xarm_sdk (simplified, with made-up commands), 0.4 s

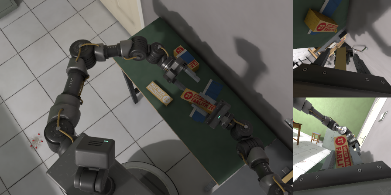R 534 -10 187, -5 99 10, 83 -2 56, 44. L 583 59 156, -1 -97 -26, 56 -22 80, 72. Base. Camera 123 -219 1400, 22 29 -93, 65 -76 -9
right.set_servo_cartesian([533.6, -10.4, 187.0, 79.6, -55.0, -168.5])
right.set_gripper_position(342)
left.set_servo_cartesian([582.6, 59.3, 156.2, 108.0, 32.7, 9.4])
left.set_gripper_position(558)
base.move(0.0, 0.0, 0.0)

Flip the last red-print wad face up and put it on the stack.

right.set_servo_cartesian([552.1, -11.0, 161.4, 109.0, -63.7, -195.3])
right.set_gripper_position(297)
left.set_servo_cartesian([594.8, 84.9, 152.7, 109.3, 15.9, 3.4])
base.move(0.1, 0.0, 0.0)
